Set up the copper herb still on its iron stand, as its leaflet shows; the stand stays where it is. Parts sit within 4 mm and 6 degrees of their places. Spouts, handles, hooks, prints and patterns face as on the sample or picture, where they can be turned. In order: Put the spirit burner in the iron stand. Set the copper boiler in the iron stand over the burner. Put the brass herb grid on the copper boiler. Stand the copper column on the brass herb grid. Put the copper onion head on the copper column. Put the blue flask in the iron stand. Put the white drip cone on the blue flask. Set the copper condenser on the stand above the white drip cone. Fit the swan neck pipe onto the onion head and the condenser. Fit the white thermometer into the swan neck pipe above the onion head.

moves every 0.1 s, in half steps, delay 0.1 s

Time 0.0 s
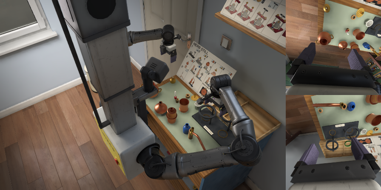C548 R574740437500600500445500583094e583708357 L520738545500600500555500417094e440706543

hold
B500502499
B500509497
B501518494
B501527491
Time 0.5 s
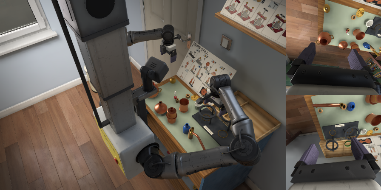C548 R573740438500600500445500584094e582708358 L520738546500600500555500416094e440706545

B500535489
B501543486
B501550483
B499557481
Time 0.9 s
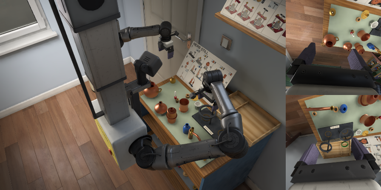C548 R566740447500600500448500586094e573708366 L517738557500600500552500414094e437706557

B499561480
B498565479
B497568478
B496570477
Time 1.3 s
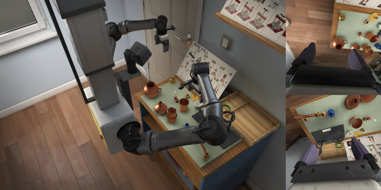C548 R553740463500600500454500589094e556708381 L511738576500600500546500411094e431706580

B494570477
B493569477
B492566477
B491563478
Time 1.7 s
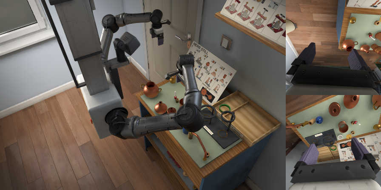C548 R538740481500600500460500592094e536708398 L504738596500600500540501408094e425706606

B491559480
B491555482
B491548484
B492541486
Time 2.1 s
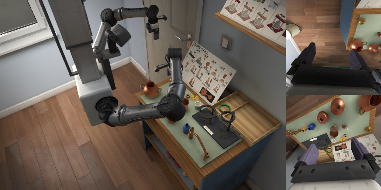C548 R525740496500600500466500594094e517708414 L498738613500600500534501406094e420706628

B493533489
B494525492
B497516494
B499508497
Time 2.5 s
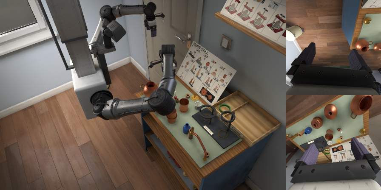C548 R517740504500600500469500595094e505708424 L494738622500600500531501405094e416706642

hold
hold
hold
hold
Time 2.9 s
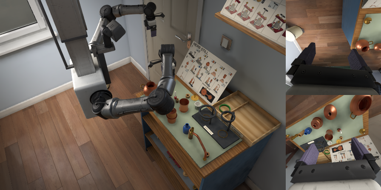C548 R517740504500600500469500595094e505708424 L494738622500600500531500405094e416706642

R505512516500500500460
R509528532500500500460
R513546553500500500460
R518556572500502500500
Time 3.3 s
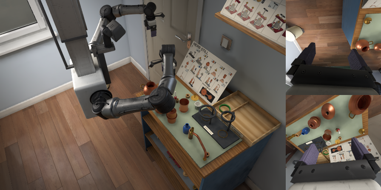C548 R519744508500600500469500595094e506709427 L494738622500600500531500405094e416706642

R519564581500502500460
R519566583502500499460e521522579
R517568584502500499460e517524580
R516568583
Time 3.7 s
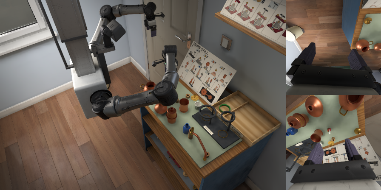C548 R523758526500600500470500595058e512714443 L494738622500600500531500405094e416706642

R516568583500502500500
R516568583
R516570583
R515572581
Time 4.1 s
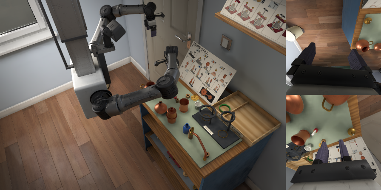C548 R526773544499600500470500596032e514722461 L494738622500600500531500405094e416706642

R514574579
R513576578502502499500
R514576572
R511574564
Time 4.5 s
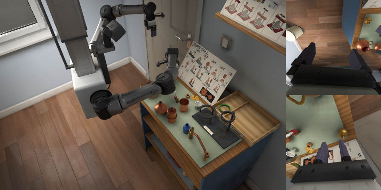C548 R530791563499600500471500596032e512735484 L494738622500600500531501405094e416706642

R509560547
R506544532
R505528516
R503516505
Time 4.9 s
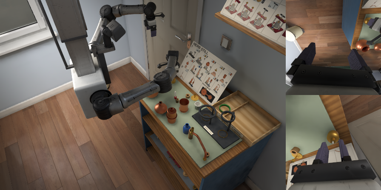C548 R531802570500600500471500596032e509743493 L494738622500600500531500405094e416706642

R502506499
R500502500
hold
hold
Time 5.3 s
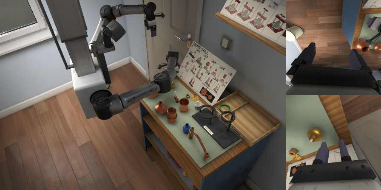C548 R531802570500600500471500596032e509743493 L494738622500600500531500405094e416706642

hold
hold
R497488485
R495478467e515472464
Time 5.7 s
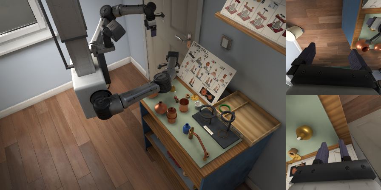C548 R531802569500600500471500596032e510743491 L494738622500600500531500405094e416706642

R495478446
R497486433
R498502442498500501500
R496516462
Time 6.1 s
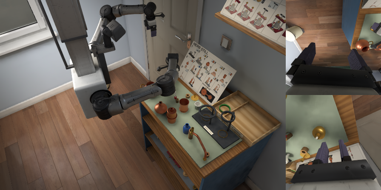C548 R530798558500600500471500596032e513738481 L494738622500600500531500405094e416706642

R496520483
R499514496
hold
hold
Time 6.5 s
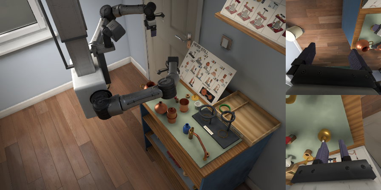C548 R530802555500600500471500596032e515739476 L494738622500600500531500405094e416706642

hold
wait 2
R497494485
R496488469
R497492463
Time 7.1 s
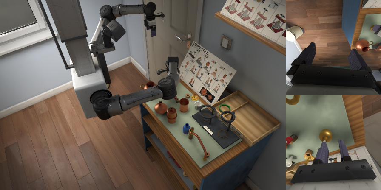C548 R529801552500600500471500596032e516738473 L494738622500600500531500405094e416706642

R496502469
R495508482
R498510494
hold
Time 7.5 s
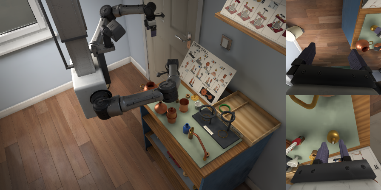C548 R528801547500600500471500596032e516738469 L494738622500600500531500405094e416706642

hold
hold
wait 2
R500514500
R500528500502500499500
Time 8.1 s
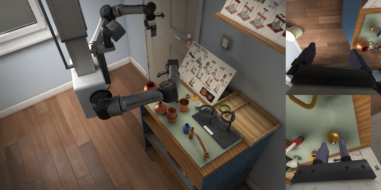C548 R529802547500600500471500596032e516738469 L494738622500600500531500405094e416706642

R497532499
R499526498
R500514500
hold
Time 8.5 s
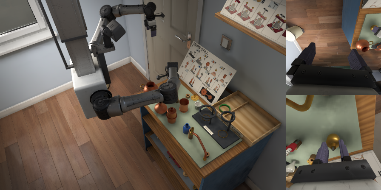C548 R528808547500600500471500596032e517741469 L494738622500600500531500405094e416706642

hold
R500500500500500500478
hold
hold
hold
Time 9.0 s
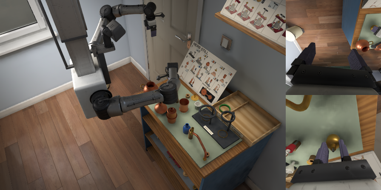C548 R528808547500600500471500596030e517742469 L494738622500600500531500405094e416706642

hold
hold
hold
hold
R502482499500500500494
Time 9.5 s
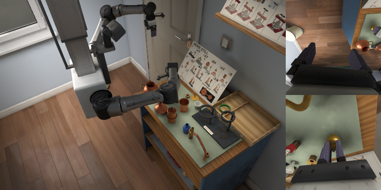C548 R528808547500600500471500596016e517742469 L494738622500600500531500405094e416706642

R504462495500504500500
R518442481500514500500
R532430465499524498500
R545430449501532497500e500454452
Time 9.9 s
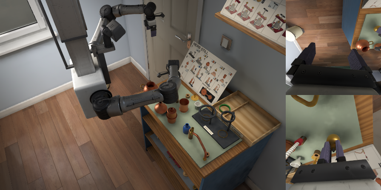C548 R531799545500600501478500598016e517738467 L494738622500600500531500405094e416706642

R550438438501536497500e498458446
R557446429499536498500e498468442
R560452424499536498500e497476440
R563458421499534498500e495480441
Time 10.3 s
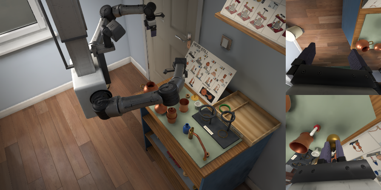C548 R542786531502600500504500600016e517729455 L494738622500600500531500405094e416706642

R563462418499532498500e494486444
R562466416499532498500e494490447
R563472413499530498500e493492449
R562478412499528498500e493494452
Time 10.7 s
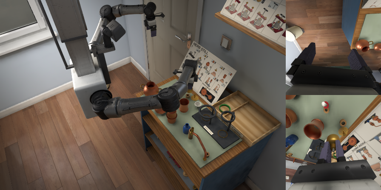C548 R556778513503600499529500596016e515726443 L494738622500600500531500405094e416706642

R562482412500528500500e491496458
R561490410500530500500
R559498408500532500500
R556514413501532502500
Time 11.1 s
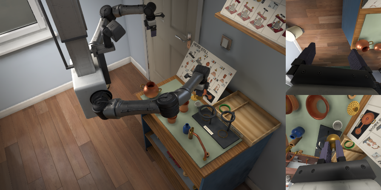C548 R569775493503600499549500587016e514726433 L494738622500600500531500405094e416706642

R548534420502532503500
R534560442502528503500
R519578466501520502500
R507578486
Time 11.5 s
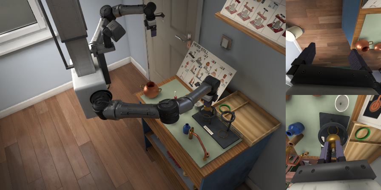C548 R578785478500600500567500574016e514731428 L494738622500600500531500405094e416706642

R501568497500502500500
R498556501e505520504
R500546500
R501530502
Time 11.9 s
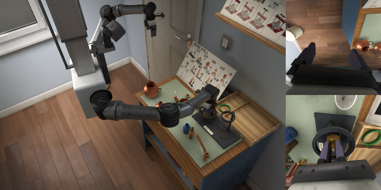C548 R578799477500600500569500573016e515738428 L494738622500600500531500405094e416706642

R500518500
hold
R500502500
hold
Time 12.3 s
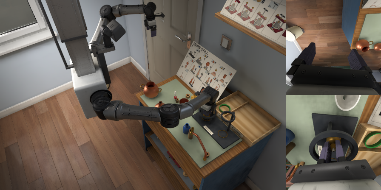C548 R578802477500600500569500573016e515740428 L494738622500600500531500405094e416706642

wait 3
R502502499
R502506499
R500508500
R500508500
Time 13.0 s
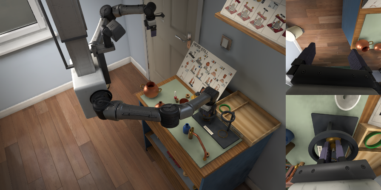C548 R579803477500600500569500573016e515741428 L494738622500600500531500405094e416706642

R500508500
R502508499
R500508500
R500506500
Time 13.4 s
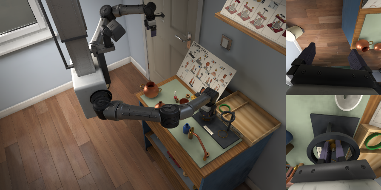C548 R579805477500600500569500573016e515742428 L494738622500600500531500405094e416706642

hold
hold
R500502500500500500510
hold
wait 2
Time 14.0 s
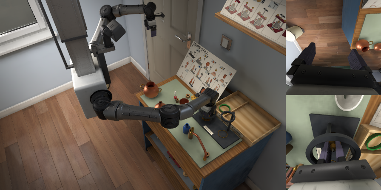C548 R579805477500600500568500573016e515742428 L494738622500600500531500405094e416706642

hold
hold
R500490500
R500472500
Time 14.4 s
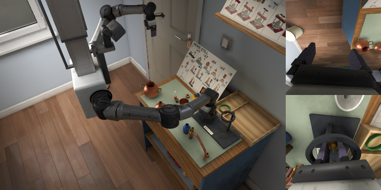C548 R579806477500600500569500573026e515742428 L494738622500600500531500405094e416706642

R500456500
R500450500
R488448508499502498500
R464452521496506498500
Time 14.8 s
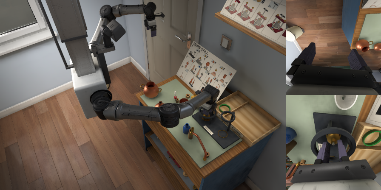C548 R579798477500600500569500573026e515738428 L494738622500600500531500405094e416706642

R442458536494512494500
R429464544493516493500e490456492
R421466552491520494540
R419470555491520494540
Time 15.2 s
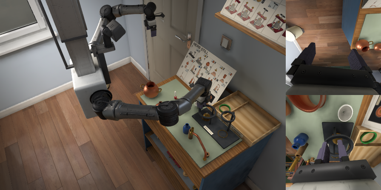C548 R568788484504600496574500567026e513730425 L494738622500600500531500405094e416706642

R419474555491518494540
R417478557492516496540
R416480558493516497540
R416484558493516497532
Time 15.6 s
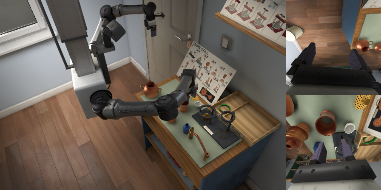C548 R550782496508599489583500556048e512723428 L494738622500600500531500405094e416706642

R417488559493514497500e500470548
R417492559496514498500e499470553
R417494559496516498500
R417498559494516499500
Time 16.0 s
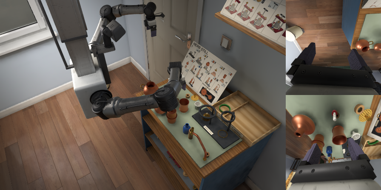C548 R532779509509598483588500547080e512717438 L494738622500600500531500405094e416706642

R415500560496514498500
R414504559497514499500
R416510558497516499500
R416516558497518499500
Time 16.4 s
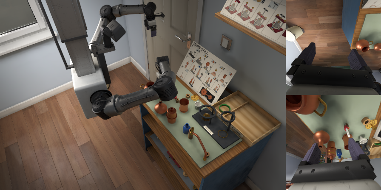C548 R511780523508597479594500535080e511713456 L494738622500600500531500405094e416706642

R419522555497520499500e489496581
R424528552496522501500e488500580
R438530541497522499500e489506567
R457530529498518501500
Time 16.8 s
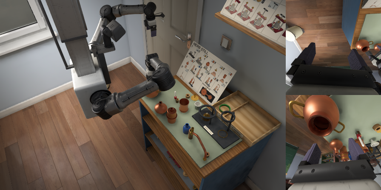C548 R494785535505597475598500520080e509713473 L494738622500600500531500405094e416706642

R475524514500512500500
R492516505
R498508501
R500504500
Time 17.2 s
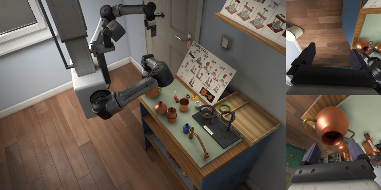C548 R490789537504597474599500513080e509715476 L494738622500600500531500405094e416706642

hold
hold
hold
hold
R501514502
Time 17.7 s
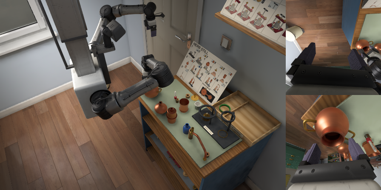C548 R490790537504597474599500513080e509715477 L494738622500600500531500405094e416706642

R501528502
R501532502499500503500
R500528500
R500516500500500500500
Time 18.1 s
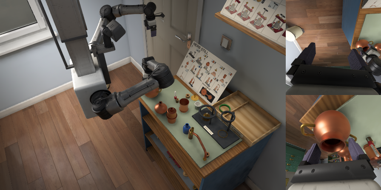C548 R490796538502597474599501513080e510719478 L494738622500600500531500405094e416706642

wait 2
R500500500500500500460
R500500500500500500460
R500500500500500500460
hold
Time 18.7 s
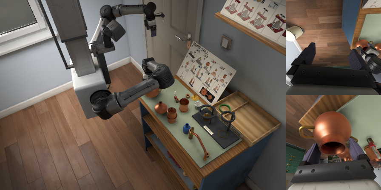C548 R490796538503597474599501513076e510719478 L494738622500600500531500405094e416706642

R500500500500500500460
R500500500500500500460
R500500500500500500490
R500500500500500500490
R500500500500500500490
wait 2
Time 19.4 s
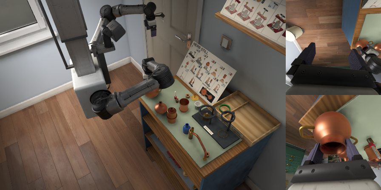C548 R490796538503597474599500513064e510719478 L494738622500600500531500405094e416706642

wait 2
R502482499
R505462497
R517436486500496500500
R533420474500492500500
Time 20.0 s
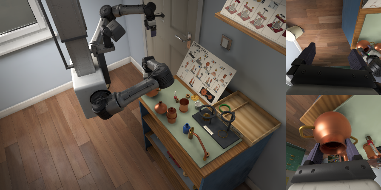C548 R491789536503597474599501514064e509715475 L494738622500600500531500405094e416706642

R551418462500490500500
R564428451500488500500e498466427
R573440443500482500500e499474422
R578450440500478500500e501486421
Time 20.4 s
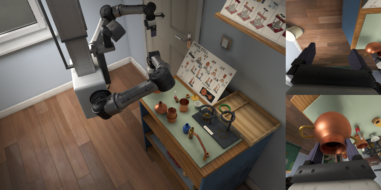C548 R502775528505597475598501522064e509710464 L494738622500600500531500405094e416706642

R582458439500472500500e500496423
R585462440502468499500e499500426
R588468440502468499500e497502430
R589472439500468500500
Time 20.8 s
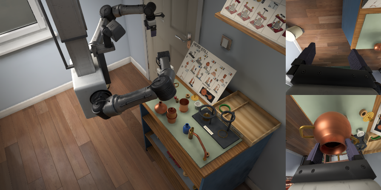C548 R520767514510597477590500543064e509708447 L494738622500600500531500405094e416706642

R589478439499470498500
R590482441499472498500
R591488442500472500500
R593492441500474500500
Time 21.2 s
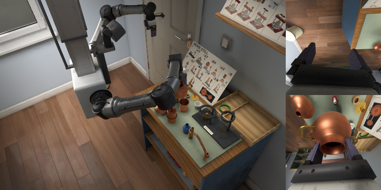C548 R539763501516597479579500562064e509711434 L494738622500600500531500405094e416706642

R593496441500476500500
R592502444500476500500e501518476
R594510446502476499500e502518482
R592516447502478499500
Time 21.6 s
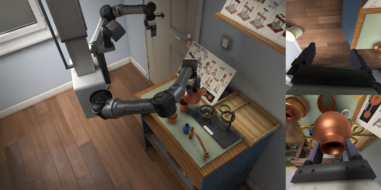C548 R559763488519597483566501575064e509716427 L494738622500600500531500405094e416706642

R589524449499478498500
R581530456499476498500
R561532469502480499500
R538528482502484499500
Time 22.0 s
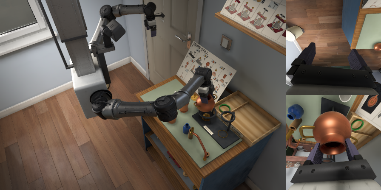C548 R577769477522597486552500585064e511722425 L494738622500600500531500405094e416706642

R519520492
R506512498
R501504502
hold
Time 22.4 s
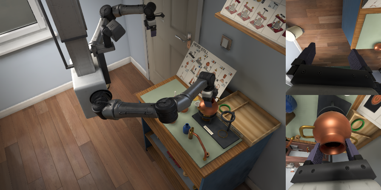C548 R581773475523597488548500588064e511725424 L494738622500600500531500405094e416706642

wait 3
R501498502
R501502502
R500504500498498501500
R500504500
